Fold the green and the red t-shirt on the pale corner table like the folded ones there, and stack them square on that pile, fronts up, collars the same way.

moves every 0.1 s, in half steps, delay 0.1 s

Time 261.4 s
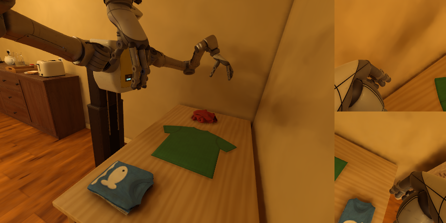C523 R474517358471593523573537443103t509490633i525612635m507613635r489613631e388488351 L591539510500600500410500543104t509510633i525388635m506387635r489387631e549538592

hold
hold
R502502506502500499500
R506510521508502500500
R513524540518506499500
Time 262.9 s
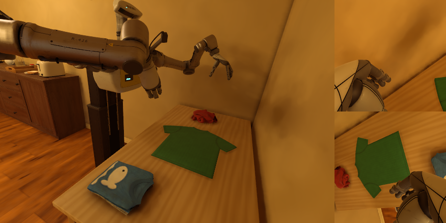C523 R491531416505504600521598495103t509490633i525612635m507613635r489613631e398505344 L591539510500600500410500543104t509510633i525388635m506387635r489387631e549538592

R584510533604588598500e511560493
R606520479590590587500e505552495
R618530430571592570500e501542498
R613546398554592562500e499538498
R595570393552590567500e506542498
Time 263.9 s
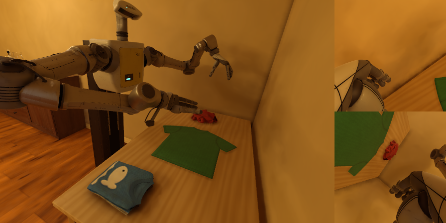C523 R534566393593533485511514598103t509490633i525612635m506613635r489613631e406532343 L591539510500600500410500543104t509510633i525388635m506387635r489387631e548538592

R445630550554542591500e536562509
R432612560547536587500e538550510
R424592564537528581500e534544509
R422572565530522573500e532538510
R427552559523516562500e527532509
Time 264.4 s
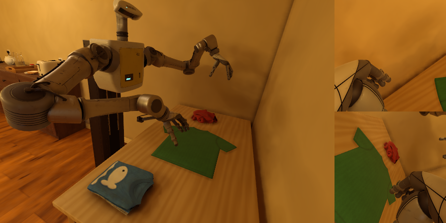C523 R517598407538592489543493590103t509490633i525612635m506613635r489613631e414546346 L591539510500600500410500543104t509510633i525388635m506387635r489387631e548538592

R435536551516510552500e523526508
R447524540511506540500e519522507
R462514527507504527500e514516506
R477508515504502515500
hold
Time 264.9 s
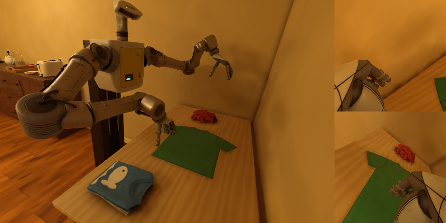C523 R502606418502600500551499586103t509490633i525612635m506613635r489613631e417551348 L591539510500600500410500543104t509510633i525388635m506387635r489387631e548538592

R498500501501500502500
hold
R498498501
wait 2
R498498501
R496496501
hold
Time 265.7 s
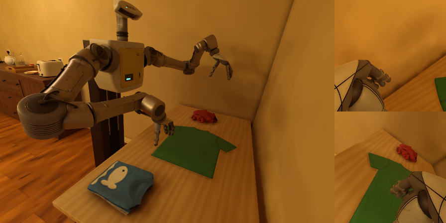C523 R501607418500600500552500586103t509490633i525612635m506613635r489613631e417550348 L591539510500600500410500543104t509510633i525388635m506387635r489387631e549538592

R498498501
hold
hold
R497502503t500501500r500498500 L490536492500510500500t500497501i500503501m500503500r500503500e486498525
R497504503t500509502i500495501m500497500r500495500 L483572484500520500500t500492502i500505501r500506500e477516529
R495506505t500501500i500499500m500499500r500499500 L477590484500524500500t500499500i500501500m500501500r500501500e473538524
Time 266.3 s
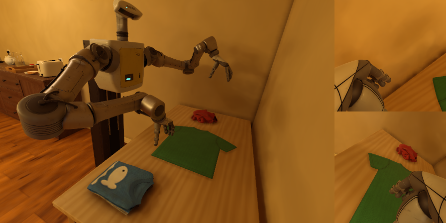C523 R501607418500600500552500586103t509492634i525611635m506612635r489611631e417551348 L590546508500600501413499549101t509507634i525390636m506390635r489390631e546538596

R497508505500498500500t500503500i500497500m500496500r500497500 L474588482498526501500t500498500i500502500m500503500r500502500
R497510505t500502500i500497500m500495500r500496500 L470588483498526501500t500498499i500504499m500505500r500504500
R497510505t501504500i500494500 L470584483500524500500t501496500i500505500
R495510505500498500500t501504500i500495500m500495500r500495500 L467580484500524500500t501496500i500504500m500505500r500505500
R493510506t500508501i500496501m500498500r500495500 L463578485499524498500t501496500i500505500m500505500r500505500
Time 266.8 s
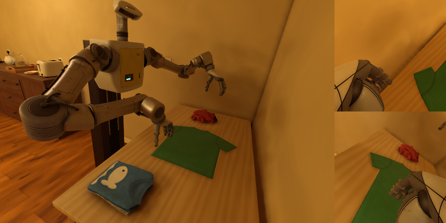C523 R501610419500600500550500586091t510498634i525604635m506606635r489606631e417553348 L583568504500600501426499567091t510502634i525396635m506395635r489395631e539551600

R493512506t501523501i499488501m500492500 L461574486498524499500t501496500i500505500m500505500r500505500
R494512508500498500500t500501500i500498500m500498500r500498500 L459572486500524500500t501496500i500504500m500505500r500505500
R496512507t500498499i500500499m500495500r500496500 L459568486500526500500t501496500i500505500m500505500r500505500
R495512505t499494499i501501499m500496500r500495500 L459564486500526500500t501496500i500505500m500505500r500505500
R495514505499498498500t500500499m500495500r500495500 L457560487498524501500t501496500i500505500m500505500r500505500
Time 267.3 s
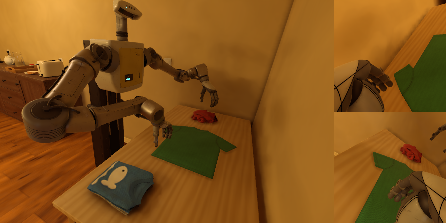C523 R500613421500600500549500587079t511504634i525599636m506599635r489599631e417555349 L573587500500600500443500582076t511496634i525404635m506403635r489403631e532560602

R494514508t500502500i500496500m500495500r500496500 L455556486498524501500t501496500i500505500m500505500r500505500
R494514508500496500500t500503500i500496500m500496500r500496500 L453554486500526500500t501496500i500505500m500505500r500505500
R494514508t500506500i500496500m500498500r500495500 L451552489500528500500t501496500i500505500m500505500r500505500
R496512507t501521499i499489500m500495500 L447550490501528502500t501496500i500504500m500505500r500504500
R496512507500498500500t500500499i500498500m500497500 L443548491501528502500t501495500i500504500m500505500r500505500
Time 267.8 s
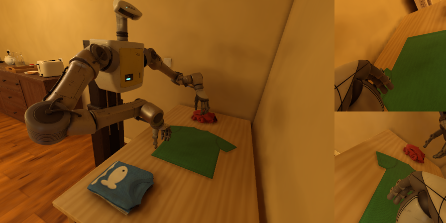C523 R499617423500600500547500588063t512513634i525592636m506593635r489592631e417558351 L561601497500600500463500593063t512490634i525411635m506411635r489410631e527566604

R495512505t500498500i500497500m500495500r500497500 L440546492500526500500t501495500i500503500
R495514505t499496500i501498500m500495500r500495500 L434544493500526500500t501495500i500504500m500504500r500504500
R493512506500498500500t500506500i500497500m500499500 L430542494498528501500t501496500
R494512508t501519498i499491499m500497499r500496500 L428542495500528500500t500492500i500505500m500503500r500503500
R496510507t500501500i500498500m500498500r500498500 L424538496500528500500t500499500i500501500m500501500r500501500
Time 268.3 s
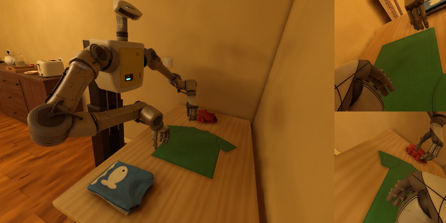C523 R498620424500600500546500589051t513519634i525586635m506588635r489587631e417560352 L544613495500600500487500599050t513483634i525416635m506416635r489416631e521570605

R495510505500498500500t500499500i500496500m500495500r500496500 L422536497500528500500t500498500i500503500m500504500r500503500
R495508504t499497501m500496501r500496500 L418534498499528502500t500498500m500501500
R495508505t500503500i500496500m500495500r500495500 L416532498501528502500t501487498i500507499m500503499r500504500
R497508505i500496500m500495500r500496500 L415528499500528500500t500498500i500502500m500502500r500502500
R499506502498498499500t500509498i500494499m500497499 L419524500500526500500t500498500i500502500m500501500r500502500
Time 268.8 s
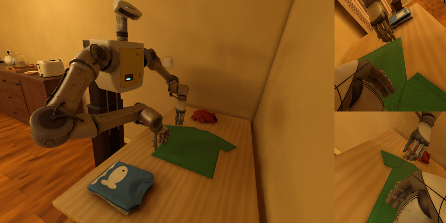C523 R497623426499600500545500589043t514521634i525580635m506581635r489581631e417562353 L524622495500600500512500599037t515474633i525422635m506419635r489420631e516574606

R498502501t501520496i499488498m500494499 L446514500500516500500t500488498i499508499m500505500e484516496
R499500502500500500500t500499500i501500500m501500500 Lt500501500i501500500m500501500
Rt499494502i500503501m500500501 Li500498500
Rt498489502
Lt499504501
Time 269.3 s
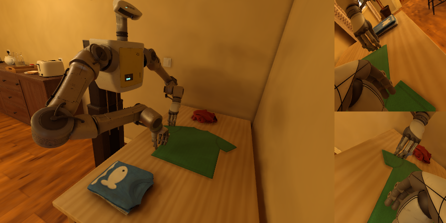C523 R497624426500600500544500590038t514524634i525578635m506579636r489580631e417562353 L517624495500600500519500598038t514476633i525422635m506421635r489420631e514577606

R498498501i500501500
hold
L496498501
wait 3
R496508501 L487508504
R492516500 L472516506
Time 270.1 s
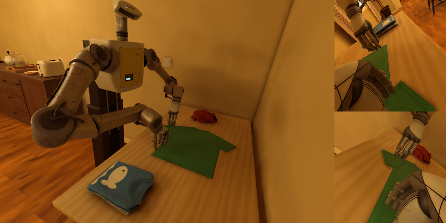C523 R497624426500600500544500590040t514523634i525579635m506579636r489580631e417563353 L517623495500600500519500598040t514478634i524421635m506421635r489420631e513577606

R490520503 L467520507
R492518502 L471518506
R494518502 L478518504
R496516501 L484516502
R498514501 L490514501
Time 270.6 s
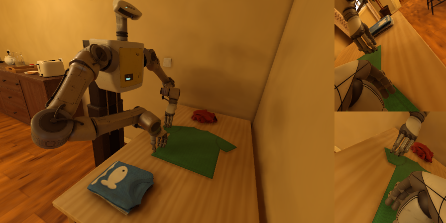C523 R496629426500600500544500590040t514523634i525579635m506579636r489580631e416565354 L510629496500600500519500598040t514478634i524421635m506421635r489420631e507580607

R498512501 L494514502
R498512501 L496512501
R498510501 L496510501
R498510501 L496510501
R498508501 L498510501
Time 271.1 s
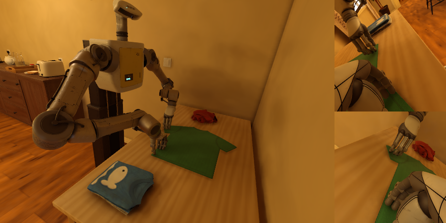C523 R496632426500600500544500590040t514523634i525579635m506579636r489580631e415566355 L509632496500600500519500598040t514478634i524421635m506421635r489420631e505582607

R498506501
hold
R498502501
hold
Rm501500500 Li501500501
R498504501502500499500 L498502501498500501500m501500501
R498504499504500499500t500502500i500498500m500498500r500498500 L498502501496500501500t500497500m500501501r500502500
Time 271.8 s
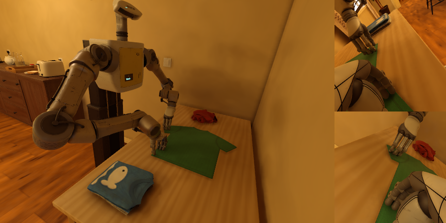C523 R496633426500600500544500590040t514522634i525578635m507578635r489580631e415567355 L509633496500600500519500598040t514478634i525422635m506421635r489420631e505582607

Rt500506500i500497500m500499500r500495500 Lt501494499i500503499m500501500r500504500
Rt501517497i499491498m500495499r500494500 Lt501484497i499508498m500504499r500507500
Rt503528492i499485496m500492498r500495500 Lt502477494i499513497m500506498
Rt503531489i499483495m500490497r500496500 Lt502479494i499512497m500506498
Rt501519493i499489497m499492498r500495500 Lt501483494i499510497m500507498r500503500
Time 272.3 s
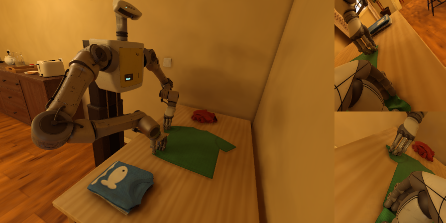C523 R496633426500600502544498590011t518542630i524566633m507573634r489573631e415567355 L509633496500600498519502598015t517460631i524432633m506426634r489427631e505582608

Rt498502500i500497500m500495500r500495500 Lt499496500i500504500m500504500r500504500
Rt498496503i500499501m500498501r500495500 Lt498502502i500501501
Rt497493503i500500501r500496500 Lt498504502r500504500
Rt498494503i500501501m500500501r500497500 Lt498504502m500502501r500504500
Rt498494503i501502501r500499500 Lt498505502i500500501m500501501
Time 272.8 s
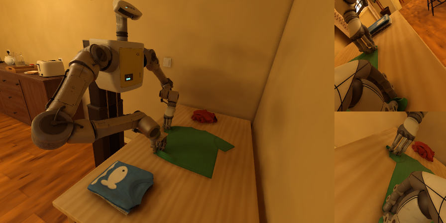C523 R496633426500600502544498590005t518544630i524563633m506567634r489566631e415567355 L509633496500600498519502598006t518456630i524436633m506431634r489432631e505582608

Rt498491504i501505502m500502502r500502500 Lt499502501m500501500r500503500
Rt499495502i501503501m500501501r499500500 Lt500492498i500505499m500504499
Rt500505499i500497500m500498500r500497500 Lt500490497i500506498r500502500
Rt501511496i499493498m500496499 Lt500494499i500504499
Rt501512496i499493498r500497500 Lt499496499i499504499m500502500r500502500
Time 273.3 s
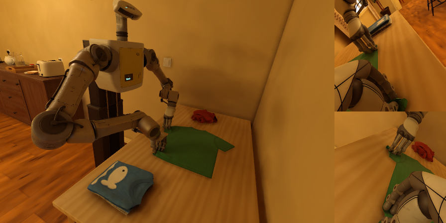C523 R496633426500600502544498590008t517541633i525564634m506567634r489565631e415566355 L509633496500600498519502598002t518455631i524438634m506434634r489436631e505582608

Rt501515494i499491497m500495498r500498500 Lt500492497i499506498m500503499r500502500
Rt501515494i499491497m500494498 Lt500488495i499508497m500505499r500502500
Rt503526486i498484493m499491497 Lt502479490i498514495m500508497
Rt503527485i497482492m499491497r500499500 Lt503474487i498517493m499509497r500501500
Rt503527484i497480491m499492497r500498500 Lt503469483i497520491m499510496r500501500
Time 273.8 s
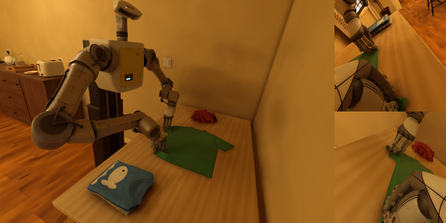C523 R496633426500600502544498590000t519552629i525561634m506561633r489562631e415566355 L509633496500600498519502598001t518454631i524438634m507437634r489438631e505582608

Rt502523486m500492497r500497500 Lt504468482i497522491m499510496r500502500
Rt502522486i498478490 Lt504467481i498522490m500510495
Rt502522486m500492496r500498500 Lt504467481i499524490m500510496r500502500
Rt502523486 Lt504467481m500513495r500502500
Rt502523486 Lt504467481
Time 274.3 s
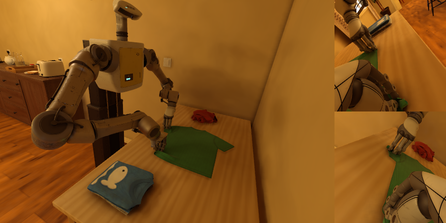C523 R496633426500600502544498590000t520556628i522563634m505559633r489559631e415566355 L509633496500600498519502598000t518452631i525438635m506437634r489441631e505581608

Rt502523486i499476489r500499500 Lt504467481i496525489r500502500
Rt502523486 Lt504466480i496525488m499512494
Rt502523486 Lt504466480r499502500
Rt502523486m500492497 L499502502500500500500t504466480i496525488m499513494
Rt502523486 L499502502t504466480
Rt502523486 Lt504466480
Rt502523485i497475489r500499500 Lt504466480
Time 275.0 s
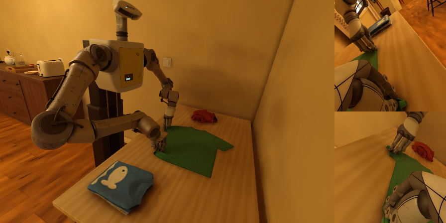C523 R496633426500600502544498590000t520557628i525563635m505556633r489558631e415566355 L509633496499600498519502598000t518452632i525438635m505440634r488444631e505581608

Rt502523486m501493497 Lt504466480i496526488
Rt502523486 Lt504466480
Rt502524485r500499500 Lt504466480
Rt502524485i495475489m500492496 Lt504465480r500501500
Rt502524485r500499500 Lt504465480
R500498500501500502500t502524485r500499500 L504490499503502503500t504465479
R504490499502500508500t502525485m500491496r500498500 L509472495504504507500t504465479i496527487
R507484496503500512500t502525484i493476488 L517458493505504509500t504465479
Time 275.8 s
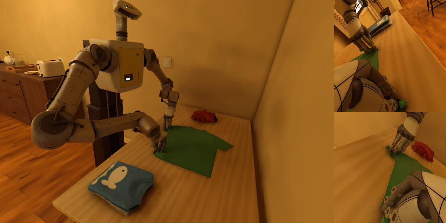C523 R496633426499600502544498590000t520557628i528561635m506557633r489556632e416566355 L509632496498600499520501598000t518452632i524437636m505441634r488445631e509580607

R507480496503500512500t502525484 L521454492507504511500t504465479m500511495
R508480498503500512500t503525484i493475488 L522456490507504511500t504466479
R510480497503500512500t503525484 L522458490505506511500t504466480
R511482495505500511500t503525484 L524462489505506511500t504466479r500501500
R511484495505500511500t503525484 L526464489508504512500t504466479
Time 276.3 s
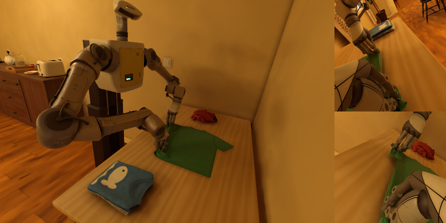C523 R498628425489599506545500590000t520557629i526562636m506557634r489555632e423562353 L514621494489599504525498597000t519450632i527438636m505442634r488445631e523572602

R513484494506500513500t503525483 L530466488508506512500t504466479
R515484494506500515500t503525483 L533466485504508515500t504466479
R516482491507500517500t503525484 L537468484504508515500t504466479e547474466
R519482493509500518500t503525484 L541468483505508517500t504466479e546476463
R521482492509500518500t503525484 L543470482505510517500t504466479e545478459
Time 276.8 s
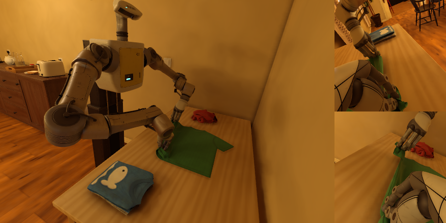C523 R501624423476597511544500590000t520557629i526562636m506557634r489555632e431559352 L523613490477597511531497595000t519450632i527438636m505441634r488446631e536564594

R520484490507500519500t503525484 L544472480505510517500t504466479
R520488490507500517500t503525484 L544480480504510515500t504466479
R521492492509500516500t503525484 L544486480504508515500t504466479
R518496491509500518500t503525484 L545494481504508515500t504466479
R519498493509500518500t503525483m500490495 L542500480504508515500t504466479
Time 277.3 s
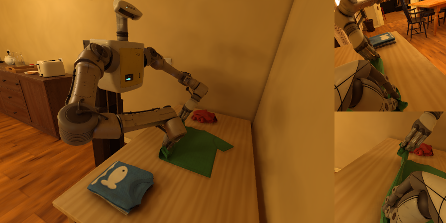C523 R506621421462590519544500590000t520557629i526562636m506557634r489555632e440558354 L534607485464592517539498592000t519450632i527438636m505442634r488446631e545561582

R518502491507500517500t503525483 L544506480504508515500t504466479
R521502492507500517500t503525484 L544510480502506516500t504466479
R518502491507500519500t503525484m499490495 L545514481502506516500t504466479
R519504493509500518500t503525484 L545516481502508514500t504466479
R517504493509500516500t503525484 L541518483504508513500t504466479
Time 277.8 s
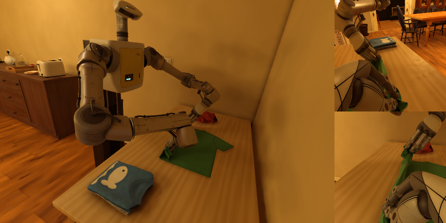C523 R511622419447581526544500590000t520557629i526562636m506557634r489555632e449560358 L545610480452585523545502589000t519450632i527438636m505442634r488446631e549562568

R515504494507500517500t503525483 L537520484504508513500t504466479
R513504494506500515500t503525483i494473487 L531520485504506513500t504466479
R513504494506500513500t503525484r500499500 L528520488501504512500t504466479
R511504495505500511500t503525484 L528520488500504508500t504466479
R511506495505500511500t502525484 L526524489502504508500t504466479
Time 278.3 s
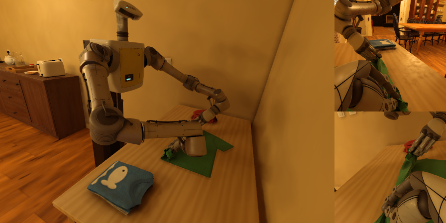C523 R515623417437571531545500590000t520558628i527562636m505548630r489554632e456562363 L554615476443578527549506587000t519450632i527438636m505442634r488446631e551564553

R510508497505500511500t502525484 L524526489502504508500t504466479
R510508497503500510500t502525484 L522528490502504508500t504466479
R510508497503500510500t503525483 L520530490500504508500t504466479
R508508498505500511500t503525483m500499500 L516530491500504508500t504466479
R504506499t503525483 L509522495502502506500t504466479
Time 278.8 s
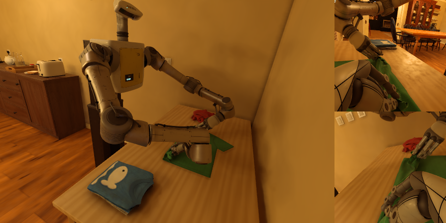C523 R518625416431564534545500589000t520559629i528562636m505548629r489554632e463564368 L560622473438572530552509585000t519450632i527438636m505442634r488446631e551565537

Rt503525483 L504508499501502504500t504466479
Rt503525483i492473487r500499500 Lt504466479
Rt503525483 Lt504466479
Rt503525483 Lt504466479
Rt503525483 Lt504466479
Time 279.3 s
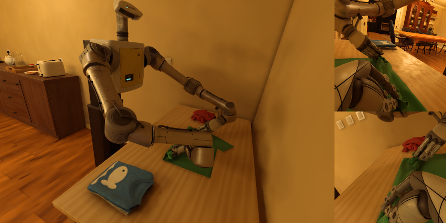C523 R518625416430562535545500590000t520559629i528561636m505547630r489553632e463565369 L561624472436570531552510585000t519450632i527438636m505442634r488446631e550565534

Rt503525483 Lt504466479
Rt503525483 Lt504466479
Rt503525483 L494494502499500498500t504466479
R496498501t503525483 L492494502t504466479
Rt503525483 Lt504466479
Rt503525483 L497498503t504466479
Rt503525483 Lt504466479
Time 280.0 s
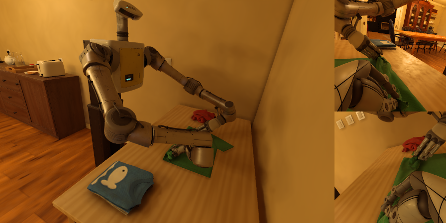C523 R518625416430562535545500590000t520559629i528561636m505547630r489553632e463565369 L561624472437571531553510585000t519450632i527438636m505442634r488446631e550565535

R497498503t503525483 L492492502499500498500t504466479
R493494504499500498500t503525483 L477480506499498496500t504466479
R489492507499500496500t503525483 L462470514500496492500t504466479
R486492508496500495500t503525483 L455466519500496492500t504466479
R486494510496500495500t503525483 L455468517500496492500t504466479
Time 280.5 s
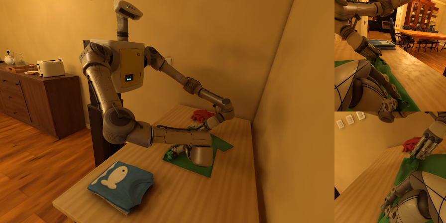C523 R517625417431563535545500590000t520559629i528561636m505547630r489553632e461564367 L556620474439574530552508585000t519450632i527438636m505442634r488446631e550566548

R488494508499500496500t503525483 L456472514498496492500t504466479
R489496507499500496500t503525483 L457478516498496492500t504466479
R488496508499500496500t503525483 L457484518500496492500t504466479
R486498508499500496500t503525483 L455490519500496492500t504466479
R484498509498500494500t503525483 L453494517498496494500t504466479
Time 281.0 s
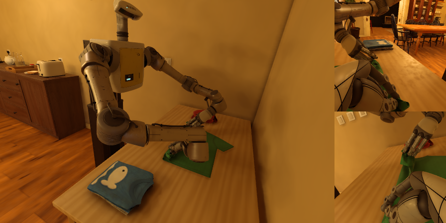C523 R514624419433566533544500590000t520559629i528561636m505547630r489553632e457564365 L545615478445579528549504587000t519450632i527438636m505442634r488446631e548567563

R482500509498500494500t503525483 L450498520498496494500t504466479e487502543
R482500509496500495500t503525483 L448500521500496494500t504466479
R482502511t503525483 L446502523500496494500t504466479
R482502511499500496500t503525483 L450502522498496492500t504466479
R484502509499500496500t503525483 L457502518498496492500t504466479
